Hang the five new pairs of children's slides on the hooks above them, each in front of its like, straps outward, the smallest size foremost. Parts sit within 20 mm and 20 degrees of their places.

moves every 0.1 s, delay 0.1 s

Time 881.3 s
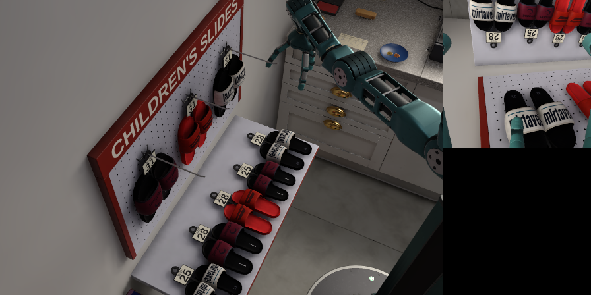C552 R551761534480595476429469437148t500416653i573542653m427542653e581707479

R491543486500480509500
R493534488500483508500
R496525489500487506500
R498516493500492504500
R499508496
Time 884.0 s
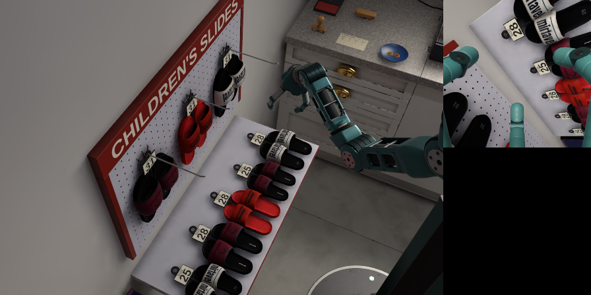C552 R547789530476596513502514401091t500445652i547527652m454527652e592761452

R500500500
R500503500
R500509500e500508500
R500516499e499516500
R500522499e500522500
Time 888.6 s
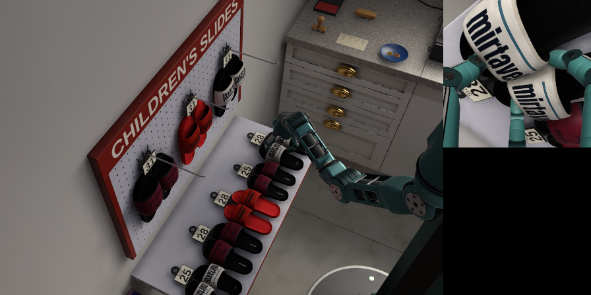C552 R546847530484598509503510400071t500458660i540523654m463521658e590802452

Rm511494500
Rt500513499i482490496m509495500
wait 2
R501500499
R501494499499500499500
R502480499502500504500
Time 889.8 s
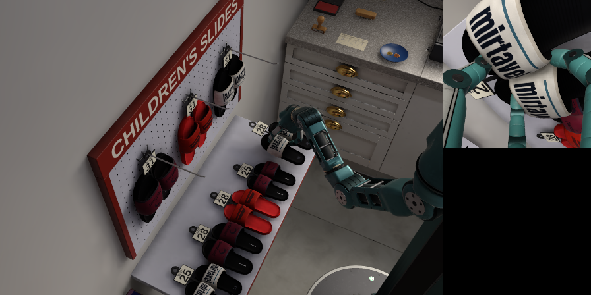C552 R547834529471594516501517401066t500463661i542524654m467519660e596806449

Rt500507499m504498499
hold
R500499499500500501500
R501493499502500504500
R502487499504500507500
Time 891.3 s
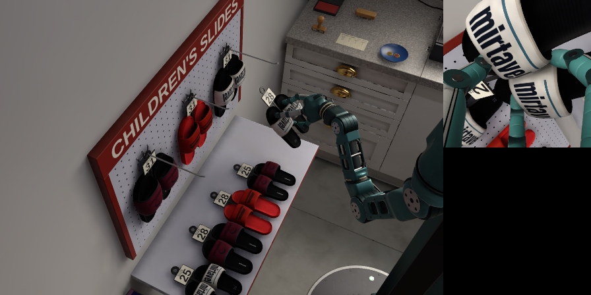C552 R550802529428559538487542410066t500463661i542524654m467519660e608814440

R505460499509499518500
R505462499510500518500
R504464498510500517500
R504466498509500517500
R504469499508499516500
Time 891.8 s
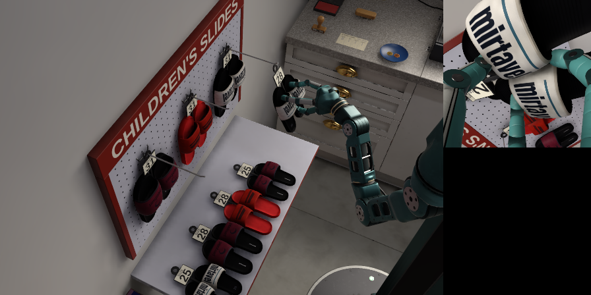C552 R553778528414523545472551419066t500463661i542524654m467519660e611816438

R504474499508499514500
R503479500507500512500
R502484499505500509500
R500491499502500505500
R500497499501500502500
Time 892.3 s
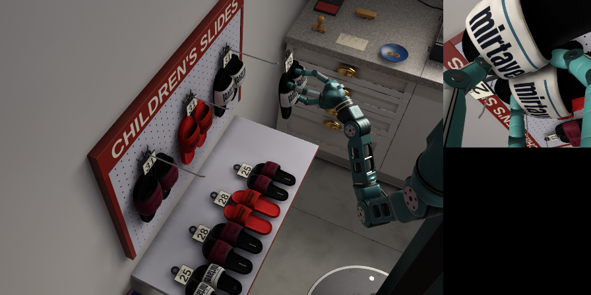C552 R555765528411497545460553425066t500463661i542524654m467519660e612816437

R500499500
hold
R500499499
R500499490500500501500
R499498481501500502500
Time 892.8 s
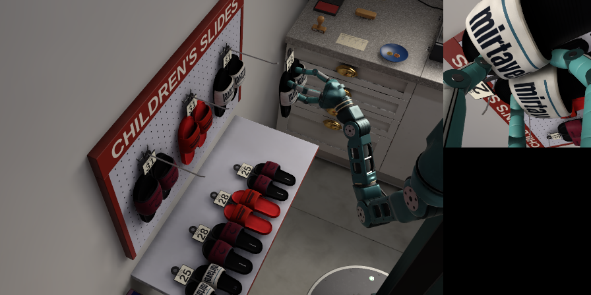C552 R555764527411495545459553425066t500463661i542524654m467519660e612816437

R494496476502501503500
R488495476502501504500
R484495477501500504500
R484496478501500504500
R486496480502500503500
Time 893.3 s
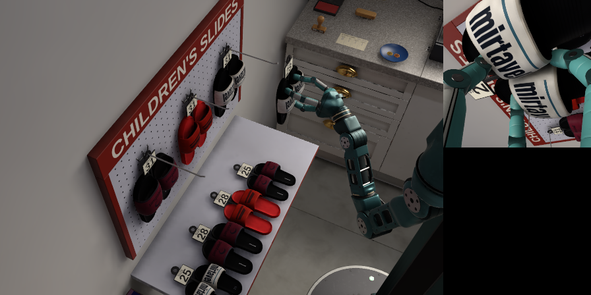C552 R551762517412489546456552427066t500463661i542524654m467519660e611819429

R488497483502500503500
R490497491
R490498499
R490499505
R489502506
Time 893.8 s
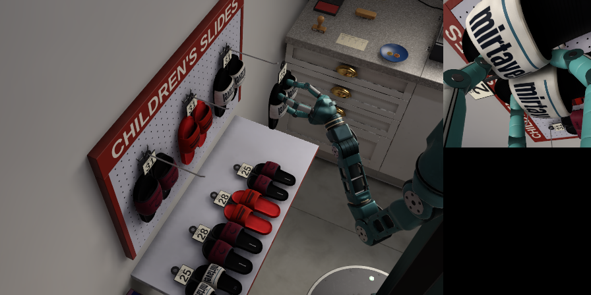C552 R544761510412485546454551428066t500463661i542524654m467519660e610820425

R488504506
R486504507500500501500
R481504510
R474504513501501501500
R469502516501501501500
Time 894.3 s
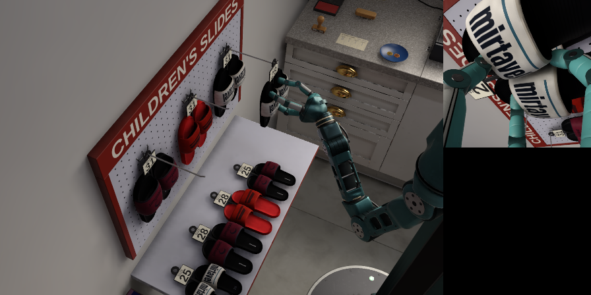C552 R537762514412484546453551428066t500463661i542524654m467519660e606819428

R467501517501500502500
R471500515
R476501512
R485502507500500501500
R493504503
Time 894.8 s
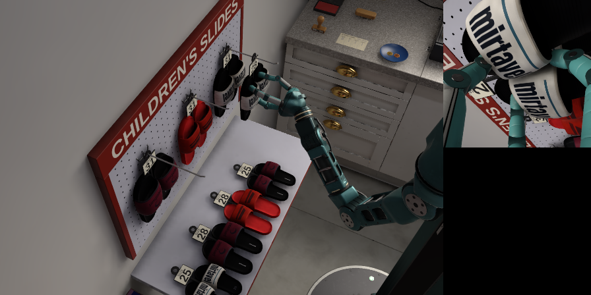C552 R522763522413482546452551429066t500463661i542524654m467519660e598814435

R499504500501500501500
R500502500
hold
hold
Rt500490499i508504500m489506500
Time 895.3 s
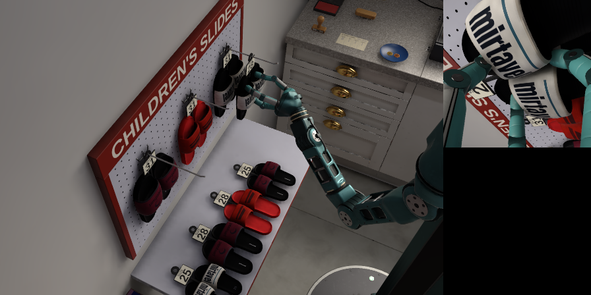C552 R520764523413480545451551429066t500463661i542524654m467519660e597813436

Rt500481498i518510499m482511500
Rt500490496i519511498m487507498
Rt500491495i517510497m492505497
Rt500491495i502501499m492504496
Rt500490495i495497500m494503496
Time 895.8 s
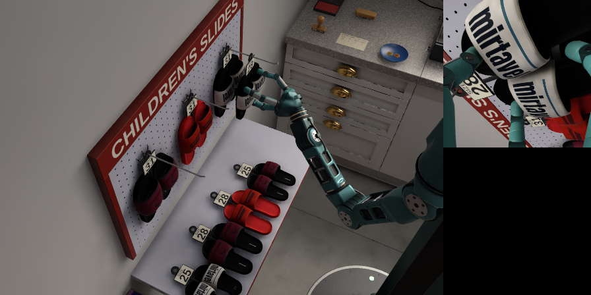C552 R520765523413481546451551429099t500450657i559534653m453527658e597813436

Rt500496497m497502497
Rt500501498i495497500m501500497
Rt500503499m503498498
Rm503498498
Rt500501500
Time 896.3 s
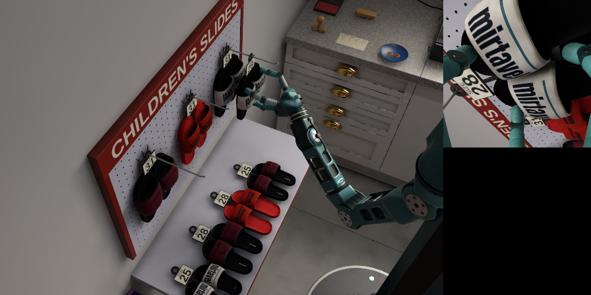C552 R520765523413481546451551429101t500443652i554531652m450529653e597813436

hold
R501500499
R506500497
R512500494
R522500489
R530501483499500500500
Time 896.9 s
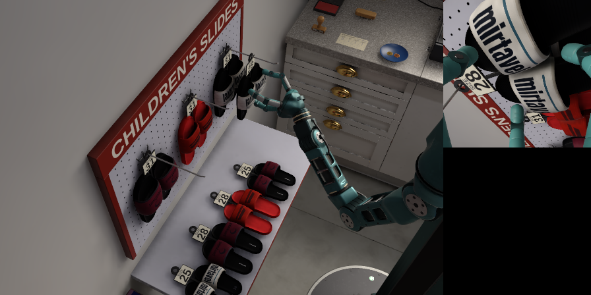C552 R523765522413481546451551429099t500444653i554531652m452528652e598814435

R529506479497501496500
R520513476495502492500
R511519474494502488500
R504524473492501485500
R500527471491500483500
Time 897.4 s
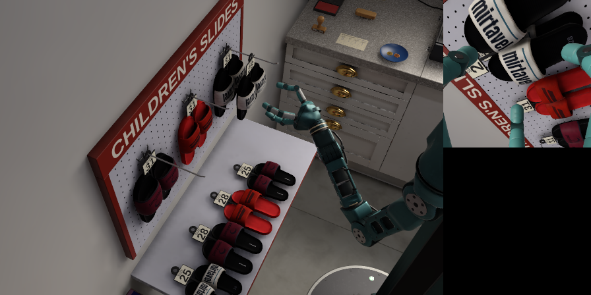C552 R534770511413492549454551427099t500444653i554531652m452528652e607820424

R496530471490500482500
R493533471490500482500
R489534471490500482500
R487536470490500482500
R485537470490500482500
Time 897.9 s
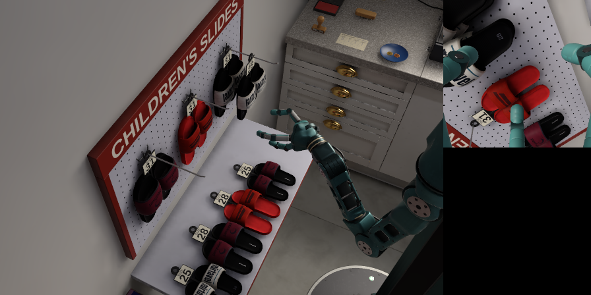C552 R531788495417530547471549418099t500444653i554531652m452528652e609822416

R484537471490499482500
R482537472489499482500
R481537473489499482500
R480537473490499482500
R480536474490499482500
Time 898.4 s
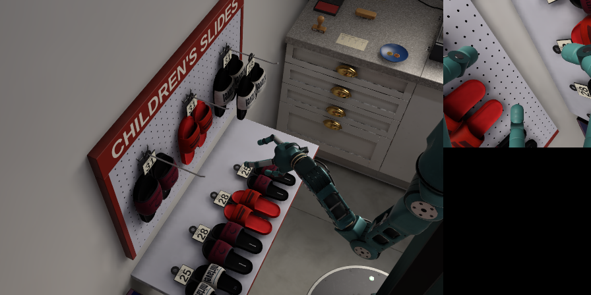C552 R523808480432562538486540409099t500444653i554531652m452528652e604821414

R480534476490499482500
R481531478490499482500
R483529479490499482500
R484526481490499482500
R486523484490499483500
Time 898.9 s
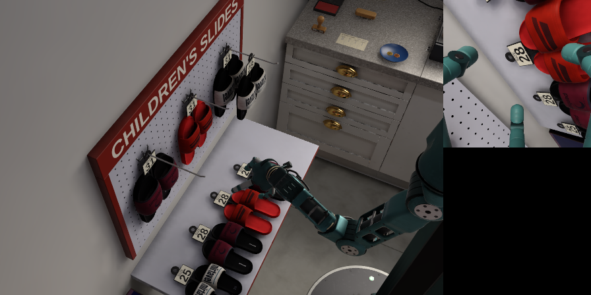C552 R514826468455586524498526403099t500444653i554531652m452528652e592818415

R488518488492499487500
R491514491495500491500
R495508495497500495500
hold
hold
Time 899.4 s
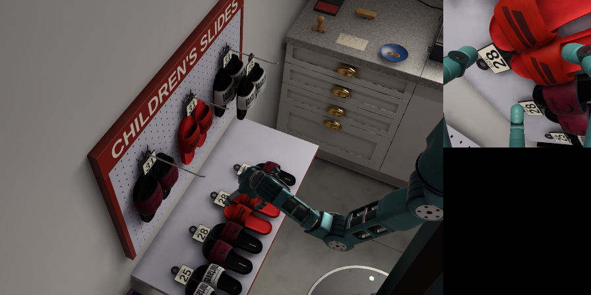C552 R510833462471595515502516401099t500444653i554531652m452528652e582813417

hold
R503513500498500495500t500501500i496497500
R505527499496500491500
R503532499495500490500i495497500
R500527500496500493500t500501500m504498500
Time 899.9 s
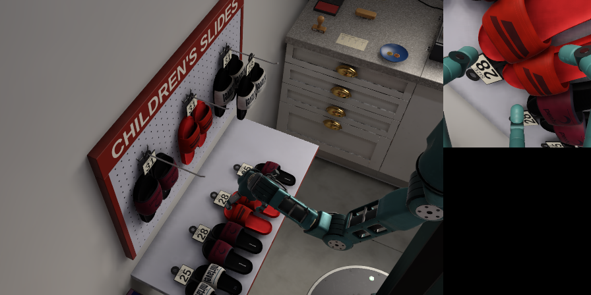C552 R512840462479597511504512401096t500445653i550529652m452528652e581813418

R499519501498500496500t500507500i490494500m511494499
R499512500499500498500t500501500i497498500m503498500
R500505500t500498500i501501500m497502500
Rm493504500
Rm495503500
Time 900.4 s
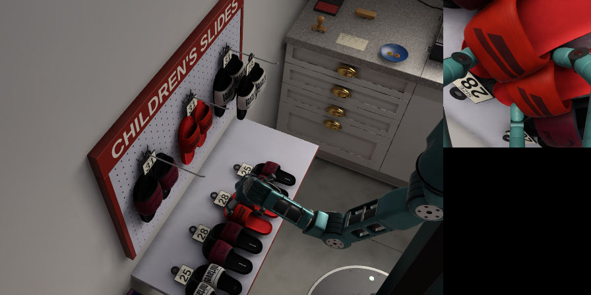C552 R511848462485599508504509400090t500446653i546527652m455526652e580812418

Rm498501500
Rt500511500i491495500m509495500
Rt500520502i488493502m512493502
Rt500511505i488493502m507496504
Rt500510499i482489496m508496503
Rt500521499i481489496m508496503
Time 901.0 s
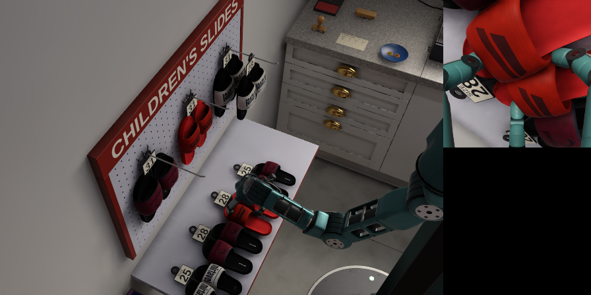C552 R511847462484598508504509400077t500456655i544525654m460523654e580812418

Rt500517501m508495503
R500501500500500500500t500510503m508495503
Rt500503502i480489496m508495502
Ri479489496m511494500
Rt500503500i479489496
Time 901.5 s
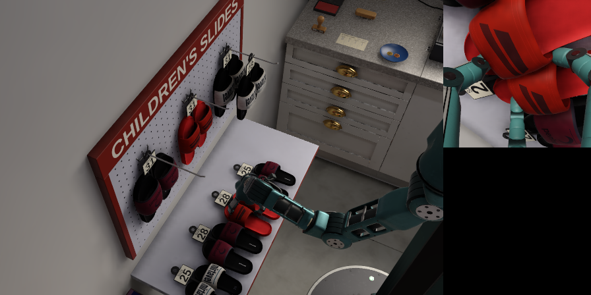C552 R511847462484598507505508400071t500462659i544525654m463521659e580812418

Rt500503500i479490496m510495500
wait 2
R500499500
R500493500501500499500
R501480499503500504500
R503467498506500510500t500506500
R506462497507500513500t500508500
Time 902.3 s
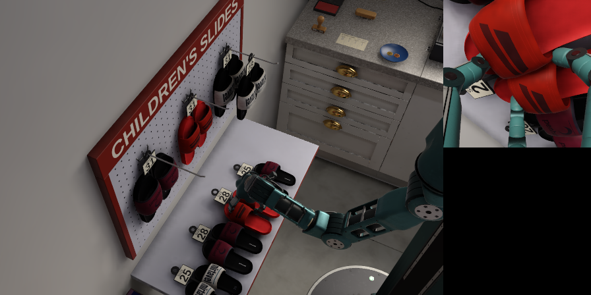C552 R511842462480597510504511401069t500461659i543525653m464521660e581812418

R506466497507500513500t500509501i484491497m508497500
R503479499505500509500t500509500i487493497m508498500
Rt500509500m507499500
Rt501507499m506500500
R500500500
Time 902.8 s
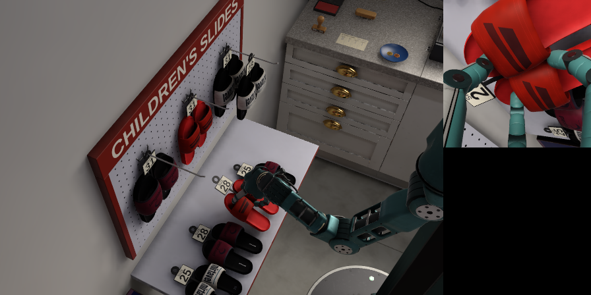C552 R513830461465592518502520402062t500465661i540523653m468518661e586815415

R500501500499500499500
R498513501497500494500
R496526502494500488500
R495533502493500486500
R496532502493500487500
